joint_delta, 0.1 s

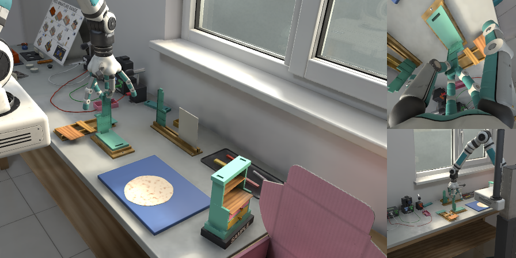R joints -30 24 121 0 34 -63, 455 224 931, 3 1 -100, -5 100 1, 4, tips 0 -9 146, 89 -29 145, 6 8 147, -7 8 147, -90 -29 145. Torso joints 714. Base. Camera -51 -873 1461, 56 68 -47, 80 -60 7

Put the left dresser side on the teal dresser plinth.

R500504499500498500496t500511493i500500500m494491494r506491494l500500500 B500500500
